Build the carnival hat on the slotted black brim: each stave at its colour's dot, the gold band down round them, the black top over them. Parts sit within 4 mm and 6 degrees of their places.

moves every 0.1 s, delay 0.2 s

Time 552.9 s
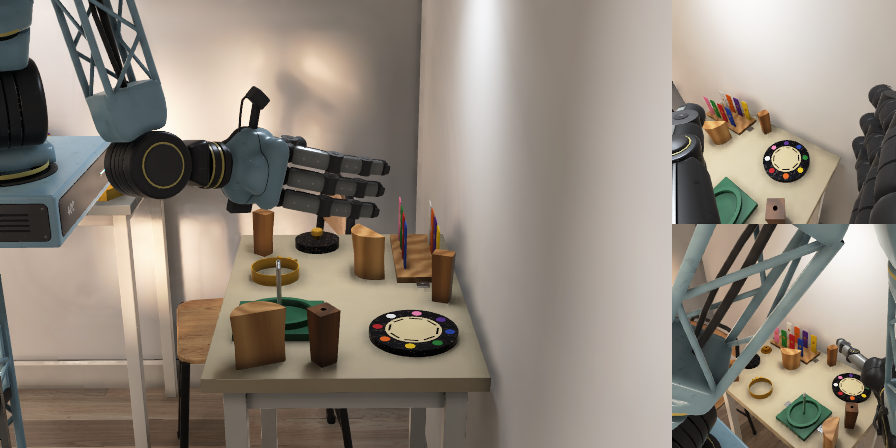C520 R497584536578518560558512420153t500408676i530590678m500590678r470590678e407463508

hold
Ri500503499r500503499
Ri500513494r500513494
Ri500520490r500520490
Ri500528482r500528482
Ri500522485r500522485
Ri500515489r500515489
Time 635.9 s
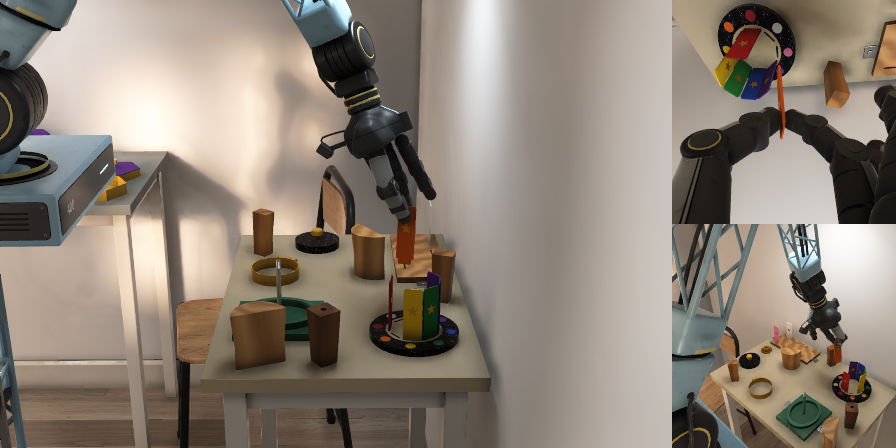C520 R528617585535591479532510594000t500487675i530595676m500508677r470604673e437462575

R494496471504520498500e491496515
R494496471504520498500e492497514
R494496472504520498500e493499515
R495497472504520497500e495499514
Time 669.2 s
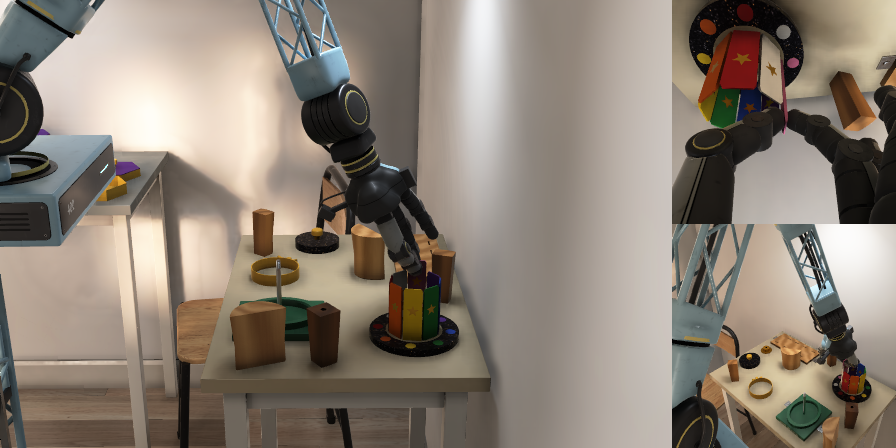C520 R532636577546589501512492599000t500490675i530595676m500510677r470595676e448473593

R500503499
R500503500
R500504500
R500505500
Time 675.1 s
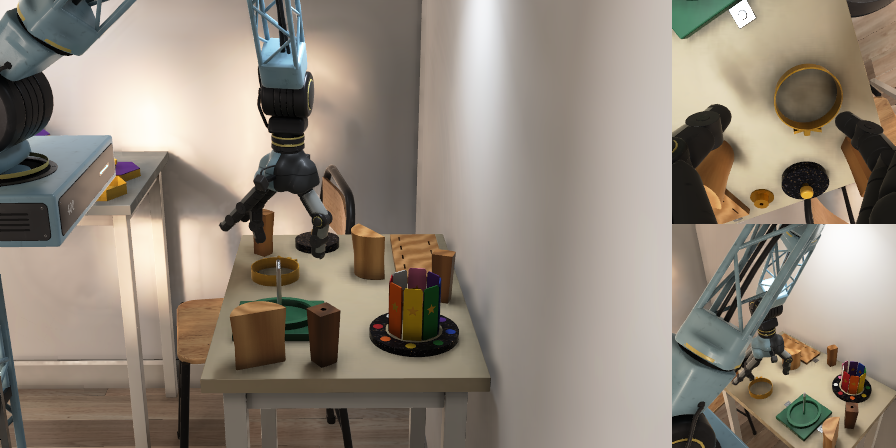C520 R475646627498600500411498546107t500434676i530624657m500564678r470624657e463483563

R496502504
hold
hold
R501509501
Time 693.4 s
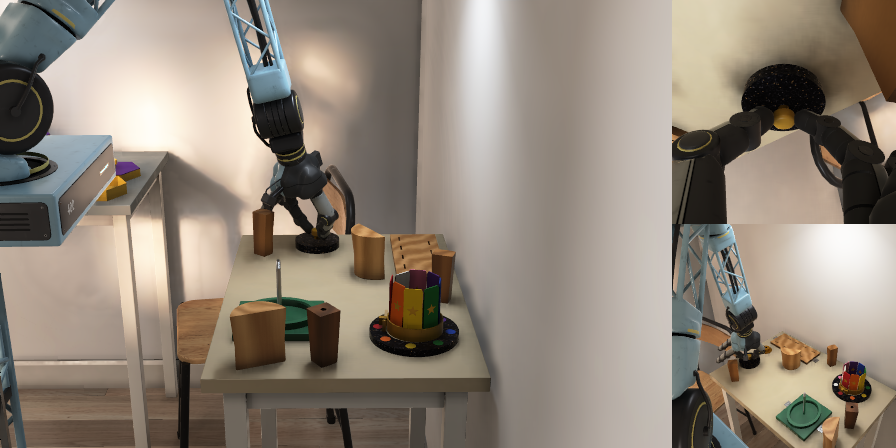C520 R488655669523593530427496568017t500479675i530623659m500519677r470620661e438482628

Ri500492506r500494504
Rt500507498i500492506m500490497r500495504
R500499500i500492505r500493504
R500492500i500492505r500493504
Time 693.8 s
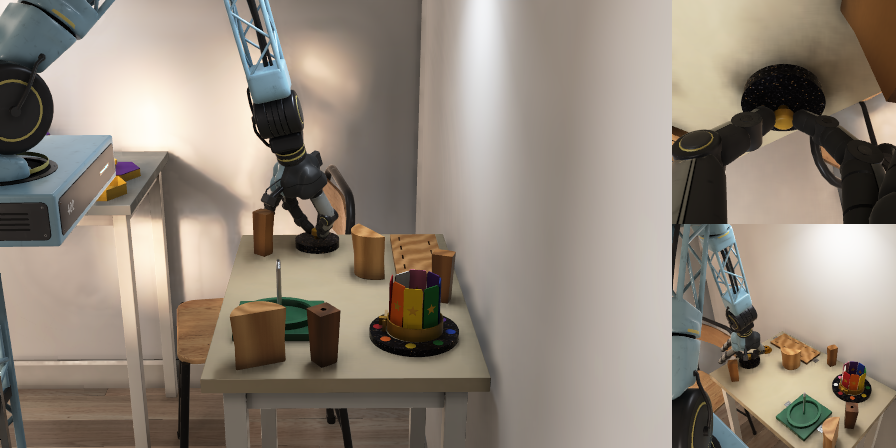C520 R488655669523593530427496568016t500479675i530612667m500518677r470611668e438482628

R499484499t500508497i500492505m500489496r500495503
R498474494i500492505m500488496r500494503
R498469488r500494503
R500470482
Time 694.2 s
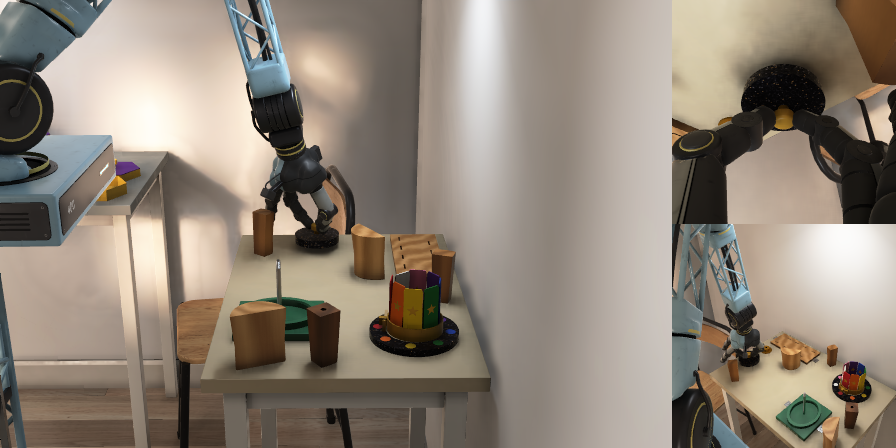C520 R488649669523593530427496568016t500480675i530603673m500518677r470604672e437478622

R503474477r500496502
R506478474500501500500r500496502
R507481474
R507485475
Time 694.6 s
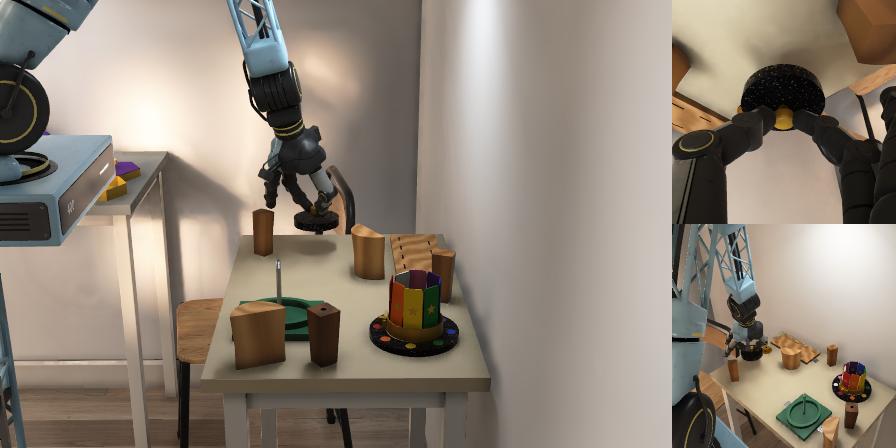C520 R489638660524593529427497569015t500480675i530599675m500518677r470598675e437469606

R508487475
R509488475
R509488474
R509490473
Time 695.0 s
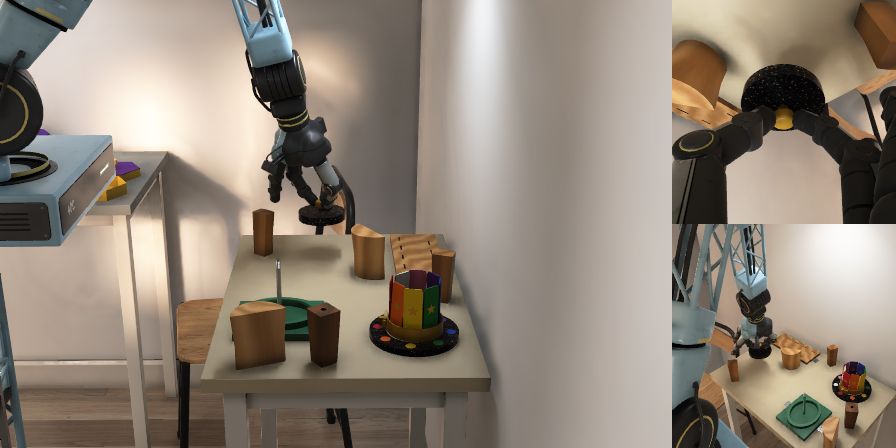C520 R492632650524593529428497569015t500480675i530599675m500518677r470596676e439466590

R509491473500501501500e506498461
R510491473e505499462
R511491473e504500460
R511492472e504501458
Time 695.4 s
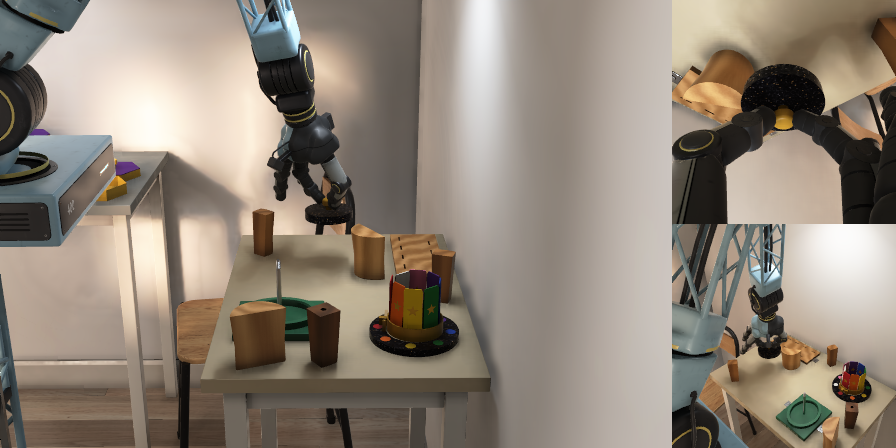C520 R496628639524593529428497570015t500480675i530599675m500518677r470596676e441464574

R511493472501501500500e503502459
R512493471
R513493469
R514493468
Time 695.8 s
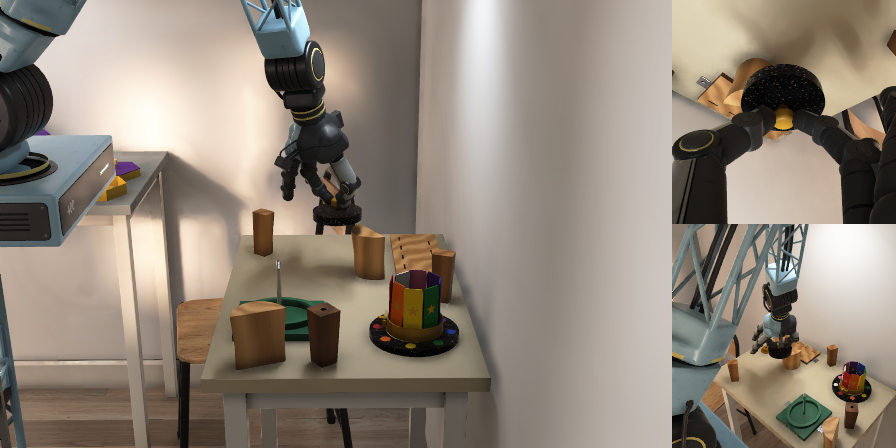C520 R500625627524593529429496570015t500480675i530599675m500518677r470596676e442465558

R514493467
R515494465500501500500
R517494463
R518495460
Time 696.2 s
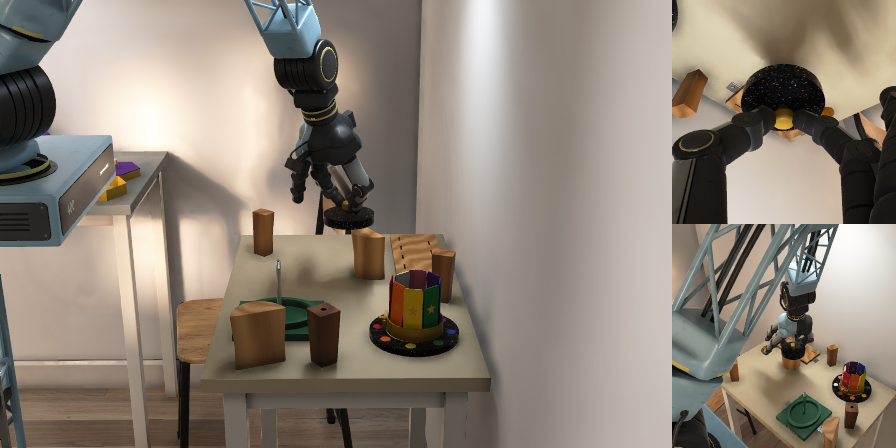C520 R506622614524593529429497571015t500480675i530599675m500518677r470596676e441467540

R520495456
R523496453500501500500
R524497451
R526499451500501500500
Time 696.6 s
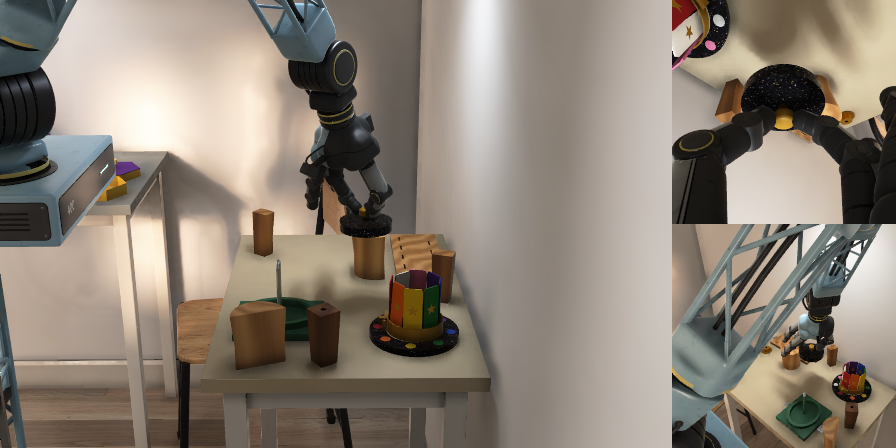C520 R514620596524593529430497571015t500480675i530599675m500518677r470596676e439473521

R526501450500501500500
R527505453
R526509458500501500500
R522512469
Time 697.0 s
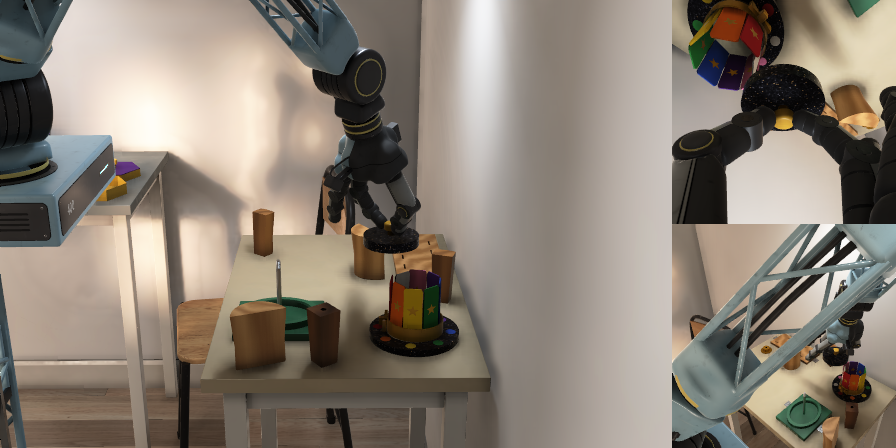C520 R524621576524593528431496572015t500480675i530599675m500518677r470596676e437482503

R517513481500501499500
R510510492
R504505498
hold
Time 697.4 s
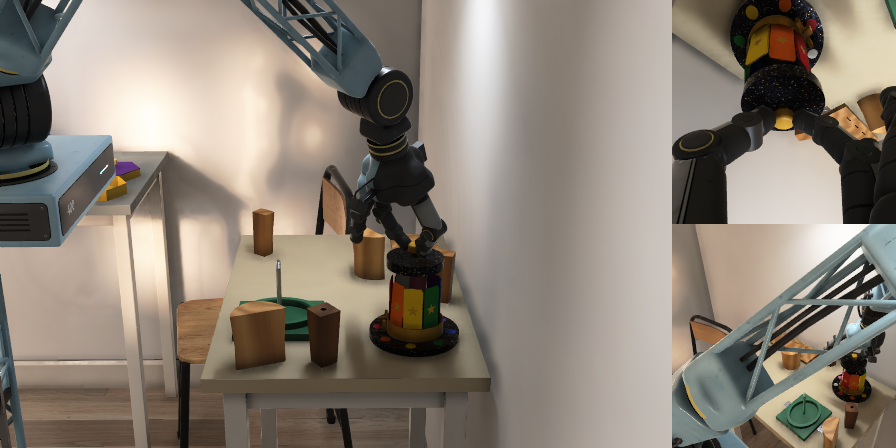C520 R531625567525593529431496572015t500480675i530599675m500518677r470596676e439489496

R500499500
hold
hold
R499500500
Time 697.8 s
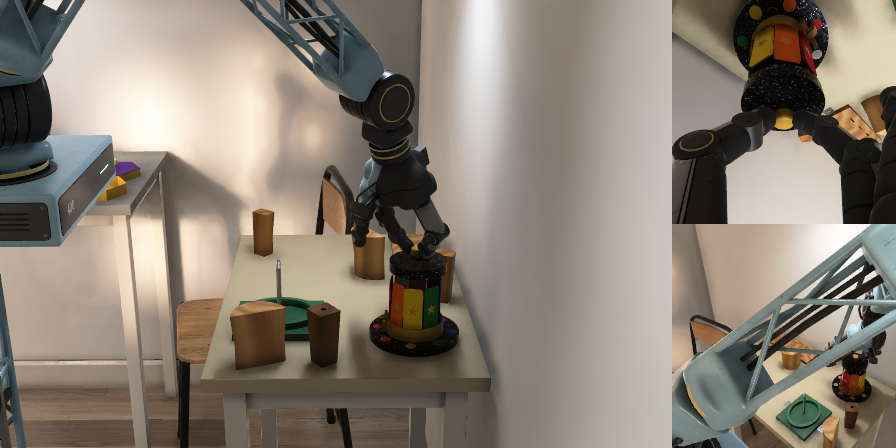C520 R532626566525593528431497573015t500480675i530599675m500518677r470596676e440489496

R498504498500500501500
R498508496
R498509495
R499508497
R499508499
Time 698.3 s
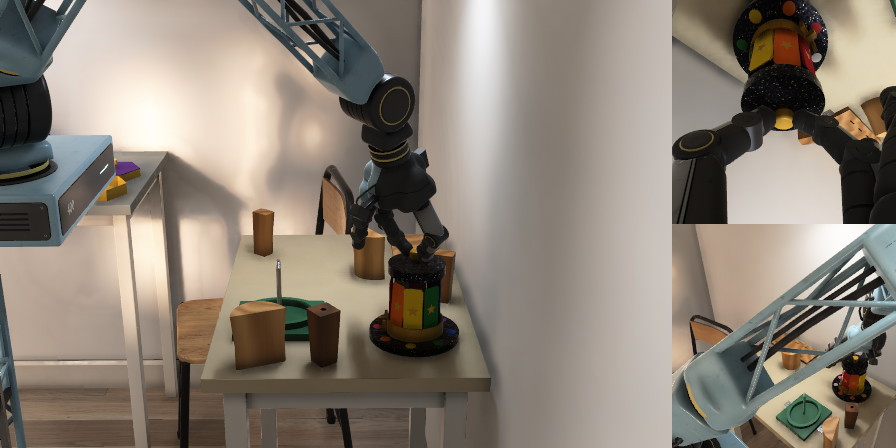C520 R531628565524593528431496573015t500480675i530599675m500518677r470596676e440490495

R500509500
hold
hold
hold
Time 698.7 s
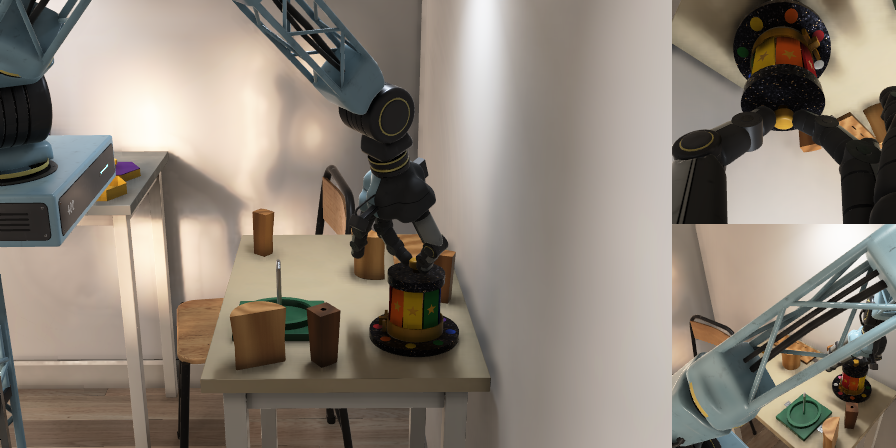C520 R531631565524593528431496573015t500480675i530599675m500518677r470596676e442492496

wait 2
R499501500501500500500
R499504500502500500500
R499505499
R500505499
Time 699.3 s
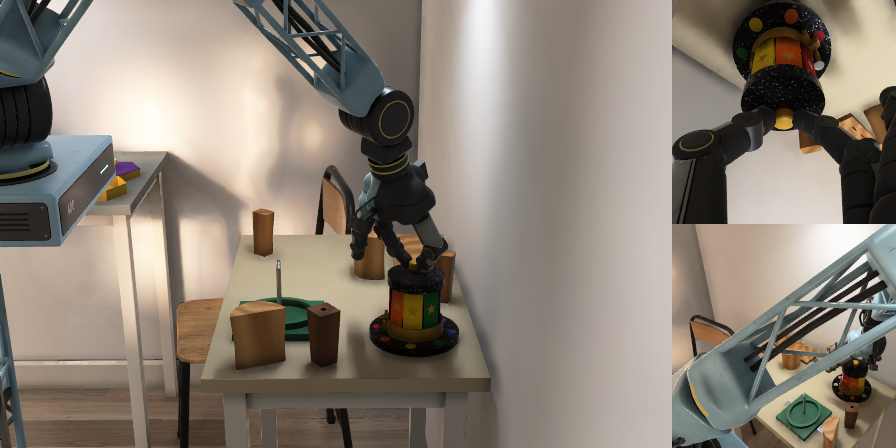C520 R531631565524593529431495573015t500480675i530599675m500518677r470596676e442493494

R500503500
hold
hold
R500500500t500506498m500491497r500499500
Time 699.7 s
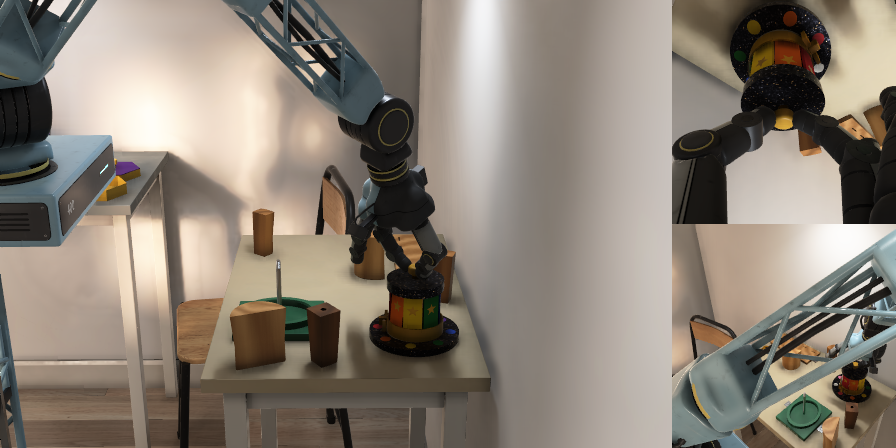C520 R531633565524592530431495573015t500480675i530599675m500518677r470596676e442494494

R500499500t500502499m500497499
Rt500499500m500501500r500501500
Rr500501500
Rt500499500
Rt500499500m500501500
Rt500497500m500503500
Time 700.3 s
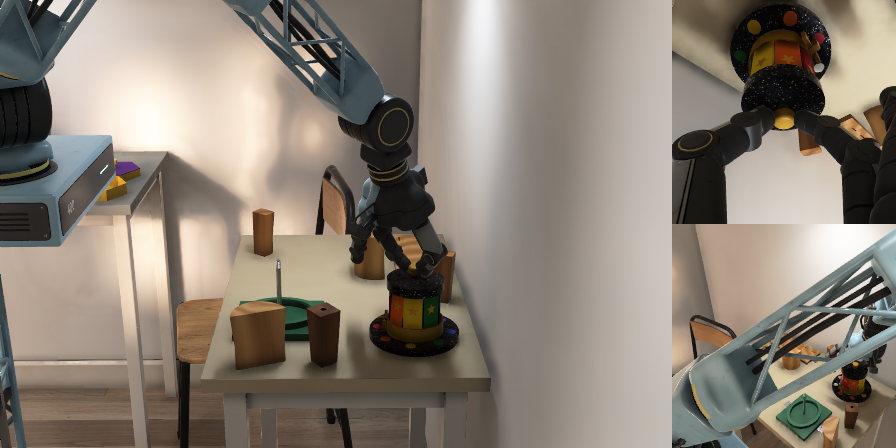C520 R531633565524592530431495573020t500478675i530599675m500521678r470596676e442494494

R500498500t500494500i500508495m500506500r500509495
R500493500i500514491m500505500r500516491
R499488500i500519487r500520487
R497482500i500515489r500518487
R494479500i500512491r500513490
R483476500i500507494r500509493
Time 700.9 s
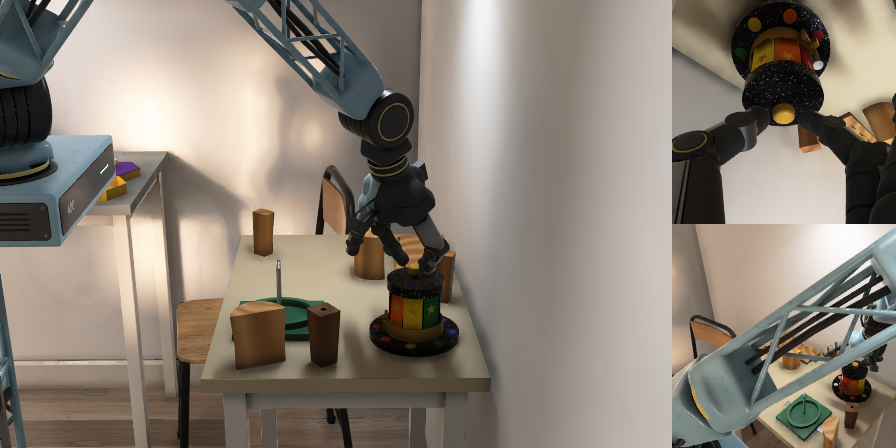C520 R530630565524592530431495572030t500473675i530614665m500526678r470613666e439491494

R471476500i500505496
R459475500r500502498
R453475499i500504497
R452477499i500502498
